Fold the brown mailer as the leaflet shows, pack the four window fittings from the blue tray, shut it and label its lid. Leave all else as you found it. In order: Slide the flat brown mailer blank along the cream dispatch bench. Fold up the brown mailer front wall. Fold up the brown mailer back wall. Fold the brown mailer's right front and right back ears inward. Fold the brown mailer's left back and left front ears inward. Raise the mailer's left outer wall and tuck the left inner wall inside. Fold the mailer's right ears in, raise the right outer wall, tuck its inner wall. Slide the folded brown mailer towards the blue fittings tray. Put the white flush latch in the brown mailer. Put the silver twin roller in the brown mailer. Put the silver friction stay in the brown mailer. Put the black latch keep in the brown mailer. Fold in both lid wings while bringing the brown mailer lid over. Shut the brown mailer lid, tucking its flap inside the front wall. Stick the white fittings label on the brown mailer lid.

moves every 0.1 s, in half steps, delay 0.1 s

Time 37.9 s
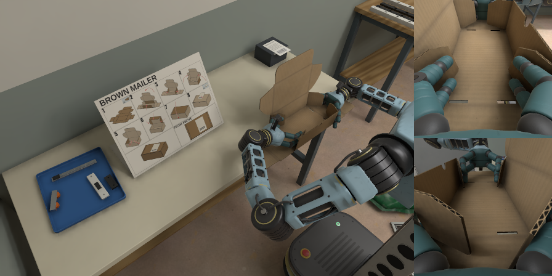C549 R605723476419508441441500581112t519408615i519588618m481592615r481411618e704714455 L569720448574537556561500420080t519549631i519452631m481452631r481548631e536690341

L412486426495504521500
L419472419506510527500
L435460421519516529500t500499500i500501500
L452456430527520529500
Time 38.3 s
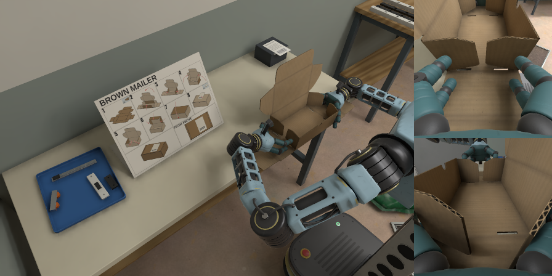C549 R605723476419508442441500581112t519408615i519587618m481592615r481411618e704714455 L555718436570546554558507419084t519550631i519450631m481452631r481548631e534680331

Rr500502502 L463458439530522529500
L468466445533522529500
L471474448533522529500
L472482452533522529500
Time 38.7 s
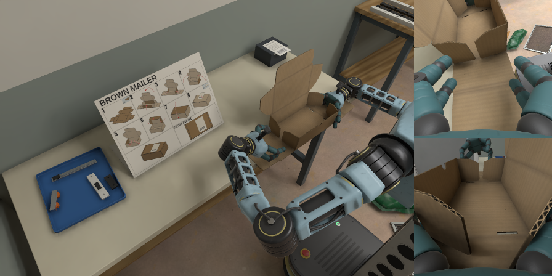C549 R605723476419508441441500581112t519408615i519587618m481592615r481411617e704714455 L549712426568549554545530416082t519549631i519451631m481452631r481548631e534670323

Rr500503503 L475490455532522528500
L477498458532522528500
Rr500504503 L479506460532520528500
L479512460532520528500
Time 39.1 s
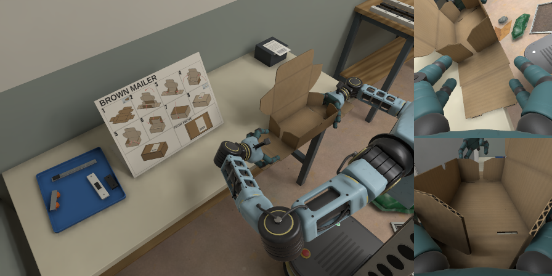C549 R605723476419508441441500581112t519408615i519587618m481592615r481410617e704714455 L544710419567550555529551419082t519549631i519451631m481452631r481548631e534661320

L479518460530520529500
L479526460530522529500
L480532458531522531500
Rr500503502 L480540458532522528500
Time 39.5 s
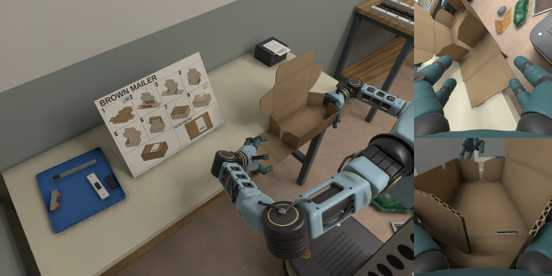C549 R605723476419508441441500581112t519408615i519587618m481592615r481411618e704714455 L540714412565551557510568428082t519549631i519451631m481452631r481548631e535653318

L480546458532520528500
L479554457532520528500
L479562457530520529500
L479574454531522531500
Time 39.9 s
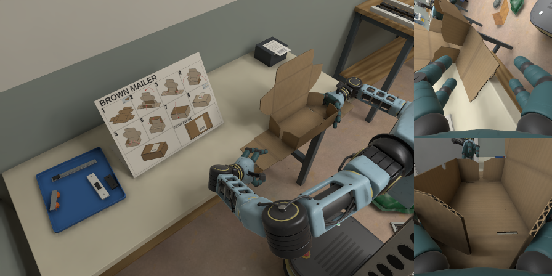C549 R605723476419508441441500581112t519408615i519587618m481592615r481411618e704714455 L537721406564550559490581442082t519549631i519451631m481452631r481548631e535653318

L479586454531522531500
L483602456530520529500
L490610466526518525500
L512596492518512516500
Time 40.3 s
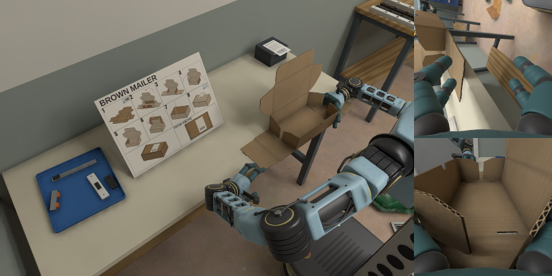C549 R605723476419508441441500581112t519408615i519587618m481592615r481411618e704714455 L533736398563550560471586459082t519549631i519451631m481452631r481548631e535663318

L533572518
L550534536
L554504540
L540492528
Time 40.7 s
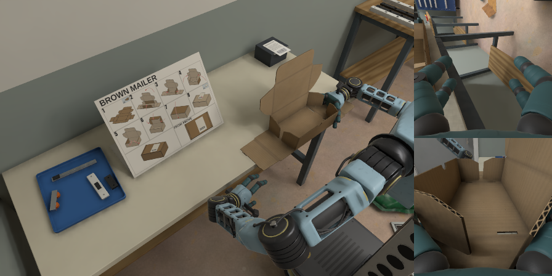C549 R605723476419508441441500581112t519408615i519587619m481592615r481411618e704714455 L538747401563549560465587466082t519549631i519451631m481452631r481548631e537671319

hold
Rr500502502
hold
L500498500
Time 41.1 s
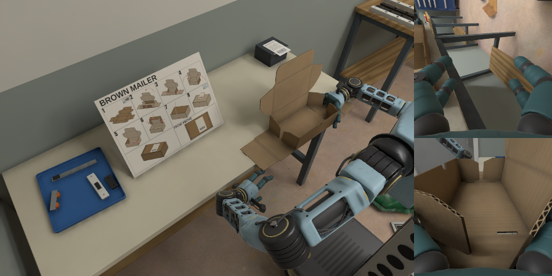C549 R605723476419508441441500581112t519408615i519587619m481592615r481411617e704714455 L542746403562550560465587465082t519549631i519451631m481452631r481548631e536670319

hold
hold
hold
L501500501
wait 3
L508470506t500494499i500507497m500507497r500494498
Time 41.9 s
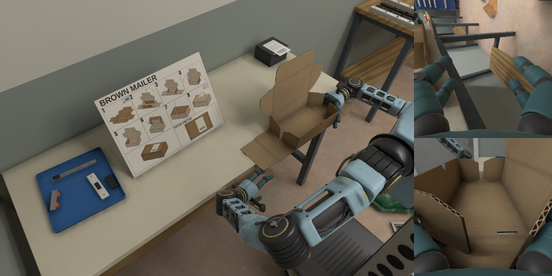C549 R605723476419508441441500581112t519408615i519587619m481592615r481411617e704714455 L542746404562550560465587465082t519549631i519451631m481452631r481548631e536670319

L516440515t500488488i500513487m500514486r500488487
L526414525499500501500t500486486i500515485m500516485r500487486
L533402532497502503500t500485483i500515484m500515484r500485483
Rr500504503 L535398538496506504500t500490490m500508491r500489490
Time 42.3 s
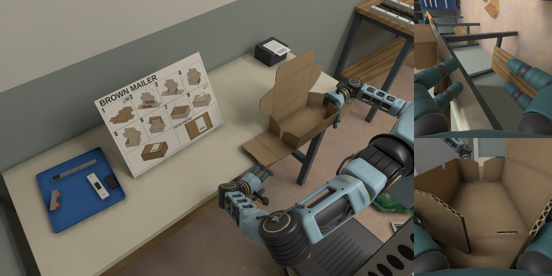C549 R605723476419508441441500581112t519408615i519587618m481592615r481411617e704714455 L545735407562551560464586464051t519534618i519466618m481468617r481535619e535661318

L537398542497510506500t500495498i500509497m500507497r500491497
L536404551496514507500t500487494i500520490m500519490r500480490
Rr500502502 L533412559494516508500t500481489i500527482m500527482r500472482
L530420568490514510500t500481487i500525481m500525481r500474480
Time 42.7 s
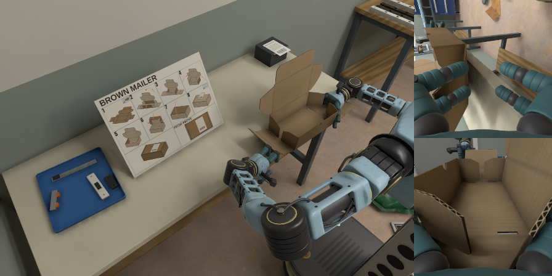C549 R605723476419508442442500581112t519408615i519587618m481592615r481411618e704714455 L550719415564554554458584465017t519519609i519485608m481486607r481515609e535656319

L529426572490512512500t500504500i500492501m500491502r500508500e490582534
Rr500503502 L528434577488506514500t500514505i500480510m500476511r500520509e487588550
L531442580488504517500t500514505m500471512e483582570
L535456582488500517500m500476507
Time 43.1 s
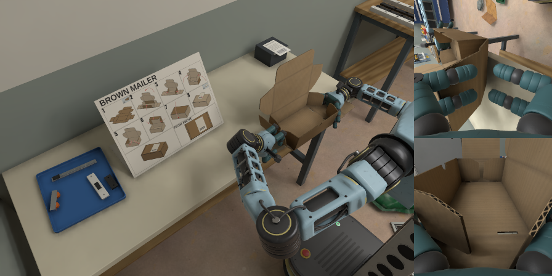C549 R605723476419508442441500581112t519408615i519587618m481592615r481411618e704714455 L555708427562562547451578462029t519524610i519479609m481476610r481521609e533670325

L538466579490500515500m500483503
L540478575488498517500
L541486571487500518500m500489499
L543500561484500523500r500501500
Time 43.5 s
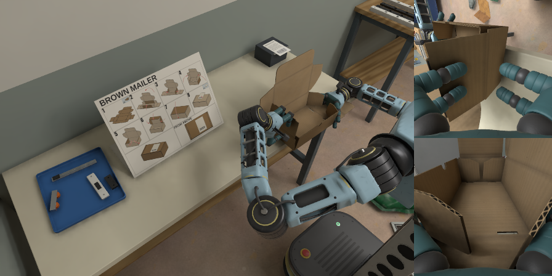C549 R605723476419508442442500581112t519408615i519587618m481592615r481411618e704714455 L561704439556571542444570457036t519526611i519474611m481470614r481526611e530679341

L543512553479500528500m500491498
L540526540475498534500m500491498
L533538529473498539500m500491498
Rr500502501 L522550518475500534500
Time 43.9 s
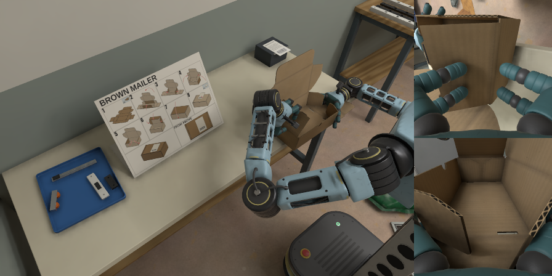C549 R605723476419508442442500581112t519408615i519587618m481592615r481412618e704714455 L567707447542585532433553448036t519526611i519474611m481473612r481527611e530682357

L512560508478500532500m500490499
L501566499481500526500m500490499
Rr500501501 L495566494481500526500
L490558490479500528500
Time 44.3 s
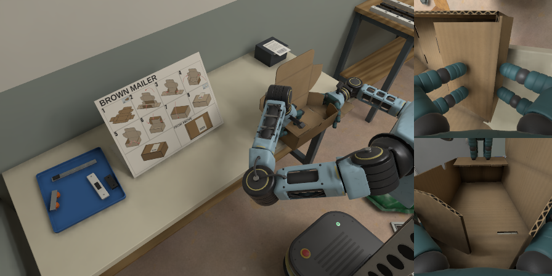C549 R605723476419508442442500581112t519408615i519587618m481592615r481412618e704714455 L567719447526594520425533443037t519526611i519474611m481473611r481527611e531683364

L489550488475500532500m500490499
L490542490475500534500
L490532493478500532500
L495520494485500522500
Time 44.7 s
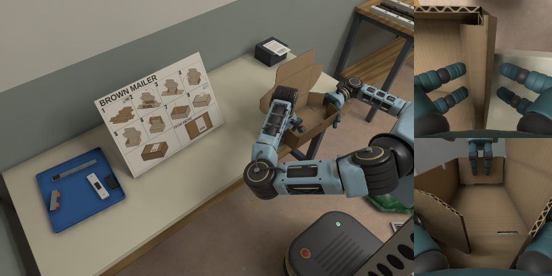C549 R605723476419508442442500581112t519408615i519587619m481592615r481412618e704714455 L566725446511599508421513440037t519526611i519473611m481473611r481527611e533684371

Rm500499500
hold
L500500500499500501500
Rm500501500 L500500500m500490500
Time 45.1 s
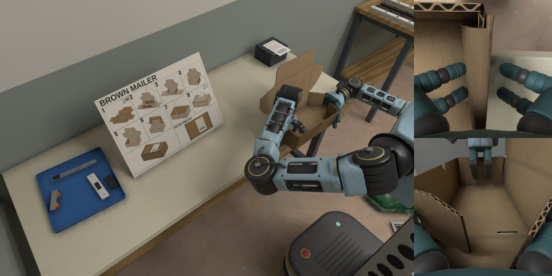C549 R605723476419508442441500581112t519408615i519587619m481590617r481412618e704714455 L565726445506600505421507439037t519526611i519473611m481473611r481527611e533683373

Ri500493505m500503498
hold
Ri500494504 Lm500491499
Rm500499501 Lt500497498m500497500r500497498
L500502497499500501500m500499500
Ri500495504 L500504497t500497499m500499500
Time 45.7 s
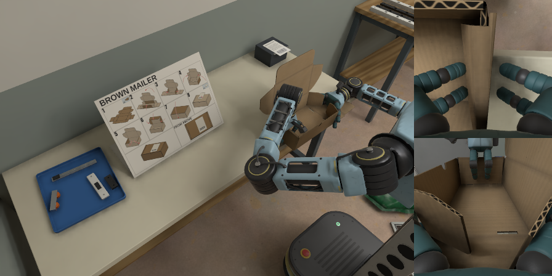C549 R605723476419508442442500581112t519408615i519587619m481592615r481411618e704714455 L565726445505600504421507439035t519525609i519473611m481473611r481525610e534683373

L500504497497500503500t500495500m500500499r500496500
L500504497497500503500t500495500m500501500r500495500
L500504497497500506500t500495500m500500501r500495500
Lt500495500m500500501r500495500
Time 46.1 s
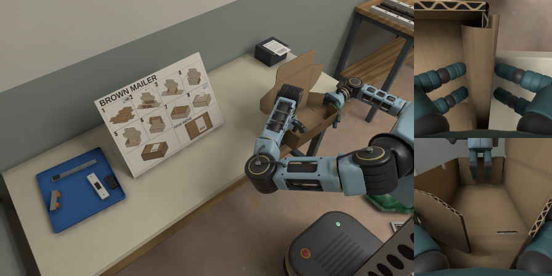C549 R605723476419508442442500581112t519408615i519587619m481592615r481411618e704714455 L565727445504600502421504439030t519519609i519473611m481473611r481520609e534683374

L497502497498500504500t500495500r500495500
L497502497497500503500t500495500r500495500
L499502496497500503500t500495500r500495500
L500504497497500503500t500495500m500500499r500495500
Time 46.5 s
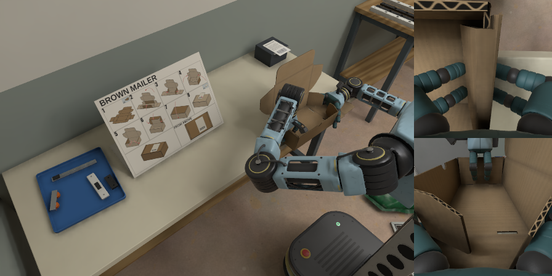C549 R605723476419508442442500581112t519408615i519587619m481592615r481412618e704714455 L565727445501600501420502439024t519514609i519473611m481473612r481515609e534683375

Lt500499500r500495500
Lt500501499r500495500
L500504497499500501500t500495497i500508497m500508497r500494496
Lt500489492i500518490m500518490r500487488
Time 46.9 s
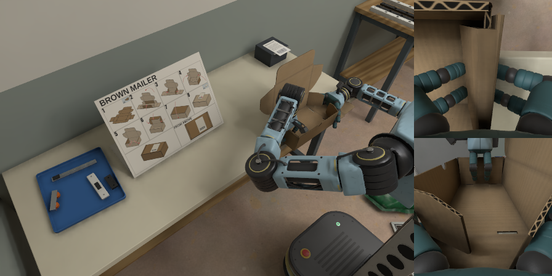C549 R605723476419508442442500581112t519408615i519587619m481592615r481412618e704714455 L565727445501600500420501439023t519513609i519474611m481473611r481512610e534683375

Lt500485487i500525482m500526482r500481480
Lt500486488i500524483r500481481
Lt500489491i500517489m500518489r500484485
Rt500502502r500501501 Lt500489495m500510493r500485490
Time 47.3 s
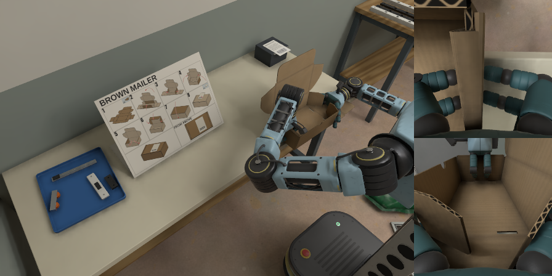C549 R605723476419508442442500581112t519407615i519587619m481592615r481411618e705714455 L564728444500600500421500439003t519505604i519486604m481486605r481505604e534683375

hold
Lt500490495i500510493
L506502503498500504500t500493496i500507495m500507495r500489492
L506508503494500508500t500495498i500504498m500503498r500493495
L504512502491500514500t500497499i500501499m500501499r500495497
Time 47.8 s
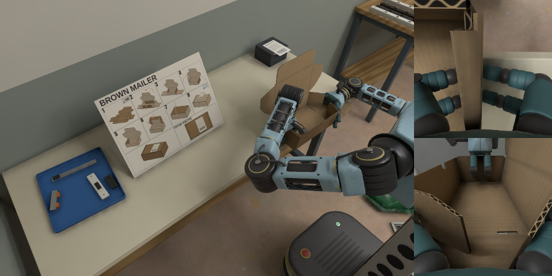C549 R605723476419508442441500581112t519408615i519587619m481592615r481411617e705714455 L564728444499600499421498439003t519504606i519485606m481484607r481504606e534683375

L504516502490500515500t500498500i500500499m500499500r500496498
L501520501488500517500i500499500m500499500r500497498e509494530
L501524501488500517500r500498499e509492530
L501520501t500499500r500498500e506492524
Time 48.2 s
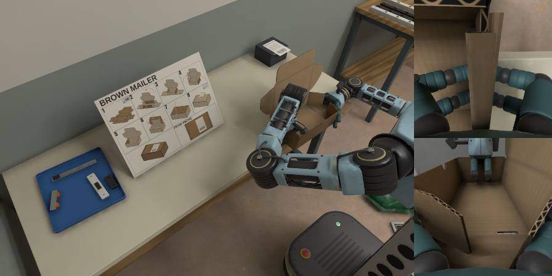C549 R605723476419508442441500581112t519408615i519588619m481592615r481411618e704714455 L563730444491599493421489439005t519505607i519483606m481482607r481504605e535682379

L504516502494500508500r500499500
Li500500501m500499500
L504514502r500499500
Li500499500
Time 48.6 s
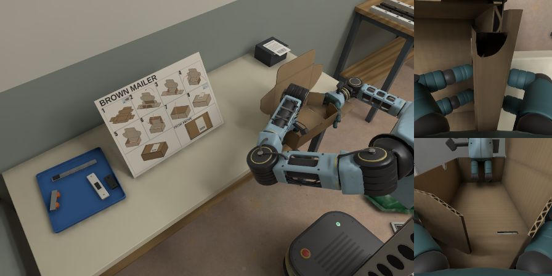C549 R605723476419508441441500581112t519408615i519588619m481592615r481411618e704714455 L563730444489599492422487439006t519505607i519482606m481481607r481505606e535681380

hold
L504514502
L504518502t500499500r500500499
L504520502t500502500i500499500m500498500r500502500
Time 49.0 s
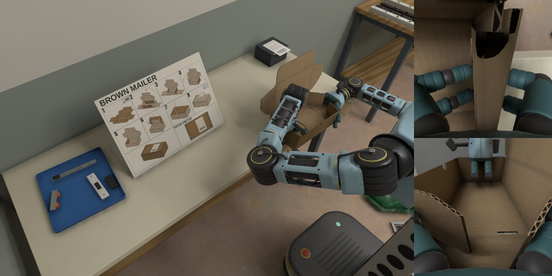C549 R605723476419508441441500581112t519408615i519587619m481592615r481411618e704714455 L563730444489599492422487439007t519505607i519481606m481481607r481505606e535681380

L506524500t500504500i500497500m500497500r500504500
L506526500
R497504497 Li500501500m500501500
L503526500t500506501i500504501m500504501r500505501
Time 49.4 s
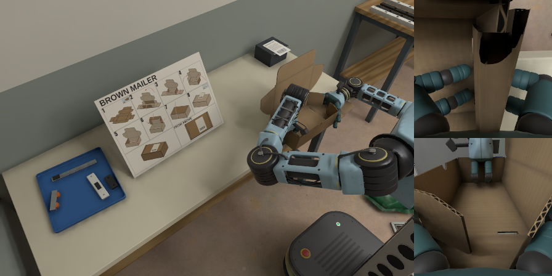C549 R605723476419508441441500581112t519408615i519588619m481592615r481411618e704714455 L563731444489599493421487439013t519508607i519479606m481479607r481508606e535682380

Rt500501501 Lt500506501i500506502m500507501r500506502
Lt500506501i500504502m500505501r500506502
Lt500503501m500503501r500504502
Lm500502501
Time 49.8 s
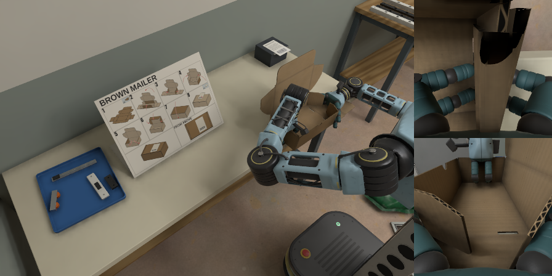C549 R605723476419507441441500581112t519408615i519587619m481592615r481412618e704714455 L563731444490599494421488439015t519515609i519484608m481484608r481515608e535682380

Li500501501
Ri500495504 Lt500497501i500499502m500500501r500497501
Rt500501500i500498501 L501518499t500496501i500499501m500499501r500496501
R497502497t500500499i500501499r500499499 L500508497t500495501r500495501
R504492504501500499500t500499500 L501506499t500495500r500495500
R515482513506500495500 Lt500495500r500495500
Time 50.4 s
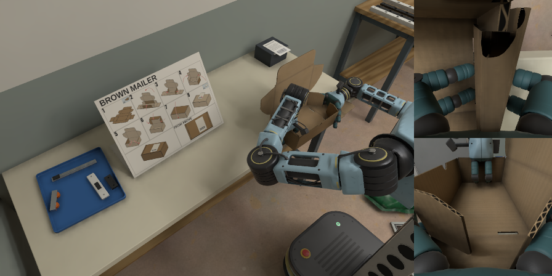C549 R605723476419508441441500581112t519408615i519589617m481592615r481411618e704714455 L563730444489599493421487440010t519510610i519483609m481483609r481510609e535682380

R529476522512500486500 Lt500494499r500495499
R539476530518500478500 Lt500499499i500501500m500501500r500499499
R543482534521498472500 Lt500498497i500505497m500505497r500497496
R544488536522498468500i500503498m500501499r500498498 Lt500496495i500510494m500510494r500493494
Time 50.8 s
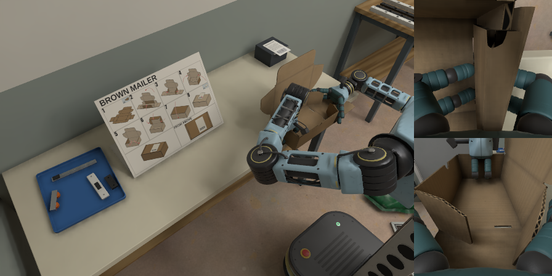C549 R611719481422524443441499581112t519407615i519589617m481592616r481411617e710710460 L563730444488599492422486440006t519507609i519485608m481484608r481507608e536682381

R543494534524498467500t500499499i500504497m500502498r500496497 Lt500494494i500512492m500512492r500490492
R543498531524498467500i500504497r500496497 Li500510493r500491493
R537500528524498470500t500498498i500503497m500502498r500497497 Lt500495496i500509494m500510494
R533500524519498474500i500502498 L500506497
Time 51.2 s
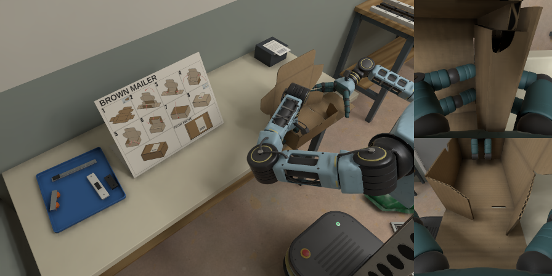C549 R617719486428543446440500580112t519406614i519593614m481593614r481407614e715704466 L563730444488599492422485440004t519507608i519486608m481486608r481506608e536682381

R523500516515498481500r500499499
Ri500501499r500499499
hold
hold
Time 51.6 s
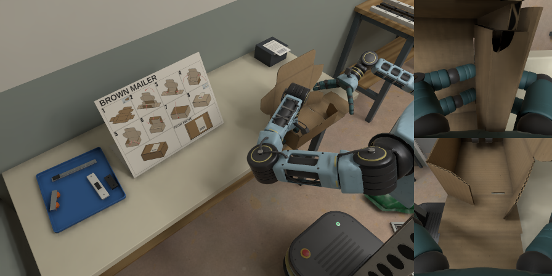C549 R620720488432552448439500579112t519405613i519594613m481594613r481406613e716701468 L563730444488599491422485440004t519507608i519486608m481486608r481506608e536682381

hold
Rt500501500r500500501
Rt500506505i500494505m500494505r500505505
Rt500516512i500485512m500485512r500515512
Rt500523516i500476516m500476516r500524516
Rt500523513i500476514m500476514r500524514
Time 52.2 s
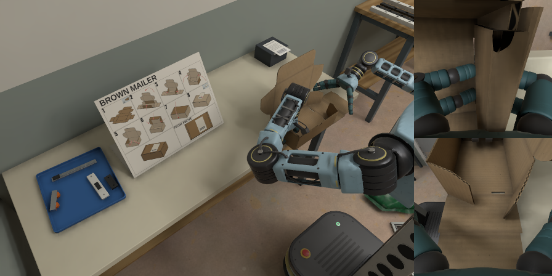C549 R620720488432552448439500579112t519415621i519587620m481587620r481413620e716701468 L563730444488599491422485440004t519507608i519486608m481486608r481506608e536682381

Ri500483509m500483509
Rt500507503
hold
hold
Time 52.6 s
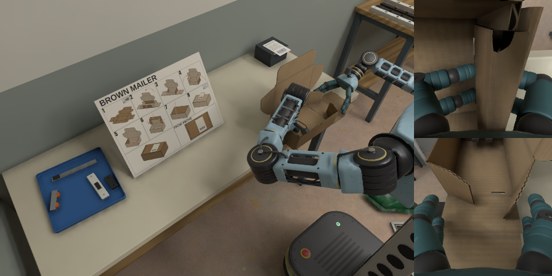C549 R620720488432552448439500579112t519434631i519567631m481567631r481433631e716701468 L563730444488599491422485440004t519507608i519486608m481486608r481506608e536682381

R495502494499500501500t500511500i500490500m500490500r500510500
R490502490497500503500t500512500i500488500m500488500r500512500
R486502485496502504500t500511500i500489500m500489500r500511500
R484502482494502505500t500509500i500489500m500490500r500511500
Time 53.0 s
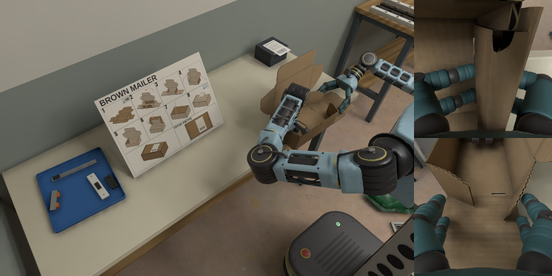C549 R619720487431550448439500580095t519445631i519556631m481556632r481444631e716701467 L563730444488599491422485440004t519507608i519486608m481486608r481506608e536682381

R475502474494502508500t500505500i500496500m500496500r500504500
R464504465491500511500t500504500i500502500m500496500r500504500
R449504454491500514500t500499500i500499500m500501500r500499500
R438502448491500514500t500504501i500491501m500493501r500507501
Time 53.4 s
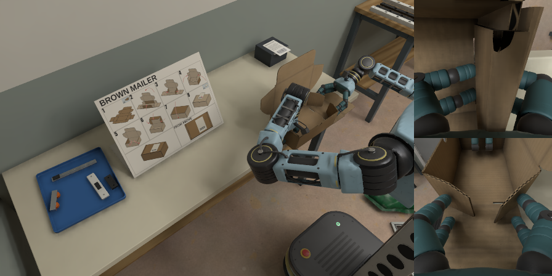C549 R613721482428543446440500580089t518450631i519555631m481552632r481449631e713704465 L563730444488599491422485440004t519507608i519486608m481486608r481506608e536682381

R433502445491500514500t500506500i500487501m500491501r500509501
R433502445491498511500t500507500i500486501m500490500r500511500
R450502461t500507500i500488500m500489500r500511500
R474500478t500506500i500490499m500489499r500511499
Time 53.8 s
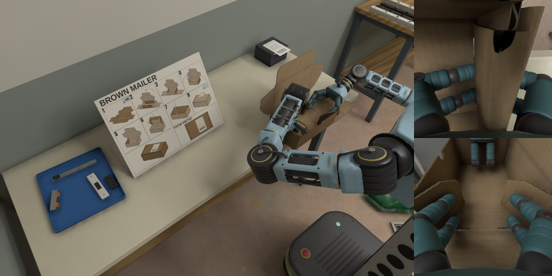C549 R604721475426537444440500580067t518457631i519541632m481542632r481459632e708709463 L563730444488599491422485440004t519507608i519487607m481486608r481506608e536682381

Rt500505500i500491499m500490499r500510499
Rt500500499i500498500m500497500r500502500
Rt500496500i500504500m500503500r500496500
Rt500494500i500508500m500507500r500492500
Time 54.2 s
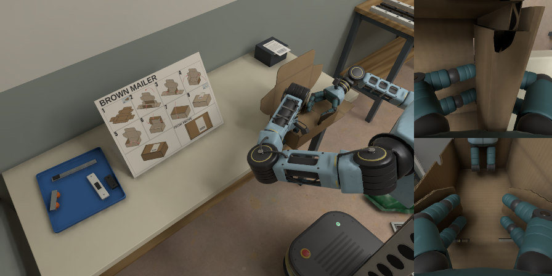C549 R603721474426536444440500580057t518461631i519534631m481535632r481465632e707709462 L563730444488599491422485440004t519507608i519487607m481486608r481506608e536682381

R512500508501500499500t500493500i500510500m500509500r500491500 Lm500509493r500492494
R533498524506500495500i500509500r500493500
R559494543510500490500t500496500i500507500m500506500r500495500
R584488561516498488500t500497500i500505500r500496500
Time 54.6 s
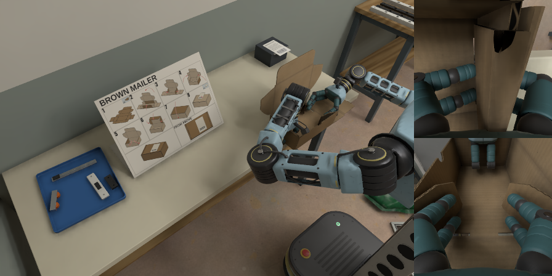C549 R607721477426539445440500580070t518455631i519542631m481543632r481456632e710708463 L563730444488599491422485440004t519507608i519487607m481486608r481506608e536682381

R594478563523494492500i500504500m500503500
R590464553531488504500t500498500i500503500
R578456537535482514500t500498500i500504500m500504500r500497500
R566456526537478520500t500498500
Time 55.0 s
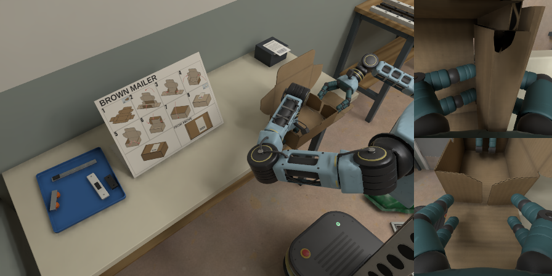C549 R622716486429547448436488576077t518453631i519546631m481546632r481454632e718701466 L563730444488599491422485440004t519507608i519487607m481486608r481506608e536682381

R559462522536478521500
R554470523537478523500
R552478520536478524500
R547486519537478523500
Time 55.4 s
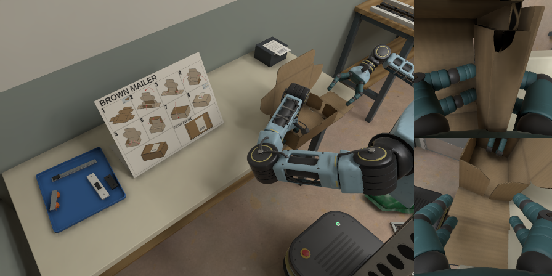C549 R631711490429549450431464563080t518452631i519548631m481549632r481452632e723698465 L563730444488599491422485440004t519507608i519487607m481486608r481506608e536682381

R546494514535478522500
R543502514536480521500
R545508513535480522500
R543516511536480521500
